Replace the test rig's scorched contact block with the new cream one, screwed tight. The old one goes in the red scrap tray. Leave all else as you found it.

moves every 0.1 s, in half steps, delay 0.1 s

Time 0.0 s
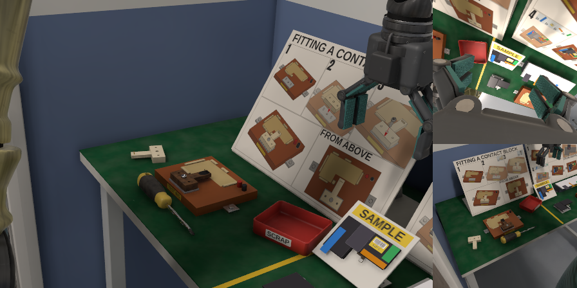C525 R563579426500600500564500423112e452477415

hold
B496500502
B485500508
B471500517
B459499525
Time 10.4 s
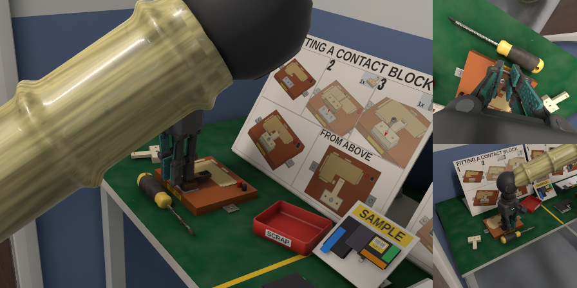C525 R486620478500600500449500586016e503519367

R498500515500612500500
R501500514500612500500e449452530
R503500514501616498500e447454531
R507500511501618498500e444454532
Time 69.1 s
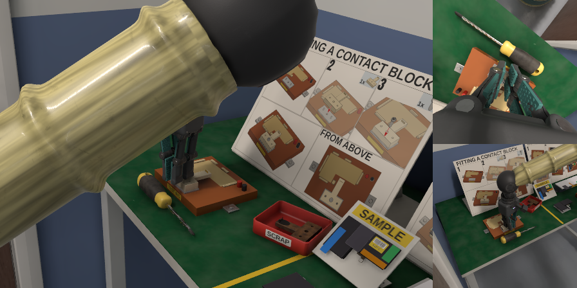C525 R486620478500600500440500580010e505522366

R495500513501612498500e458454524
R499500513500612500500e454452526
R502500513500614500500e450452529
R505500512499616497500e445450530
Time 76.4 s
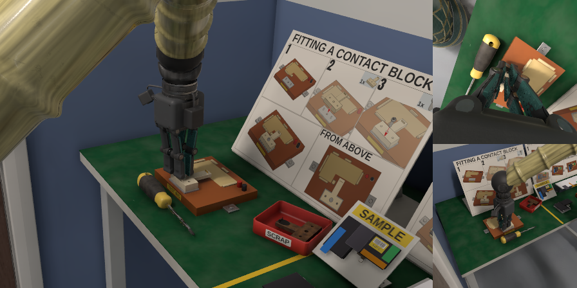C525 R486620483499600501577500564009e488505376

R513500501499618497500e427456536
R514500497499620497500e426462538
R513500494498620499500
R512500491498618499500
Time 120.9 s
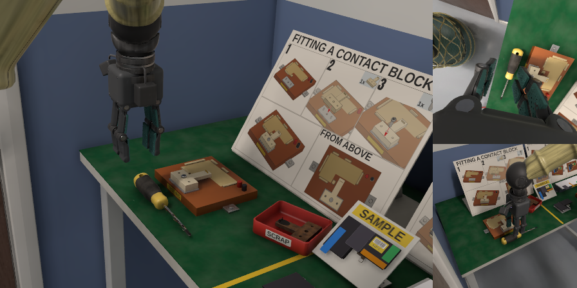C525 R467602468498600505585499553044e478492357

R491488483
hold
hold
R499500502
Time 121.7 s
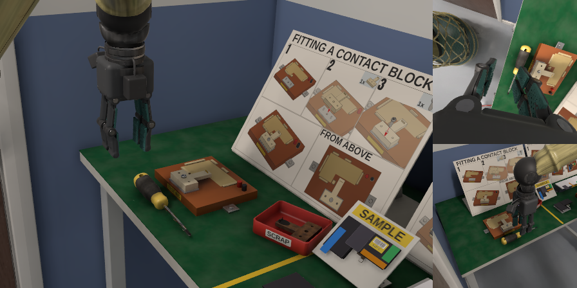C525 R465599464497600505585500553044e477490352

hold
hold
hold
hold
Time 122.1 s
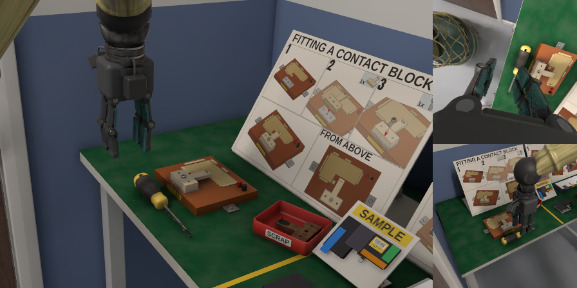C525 R465599464497600504585500553044e477490352

done
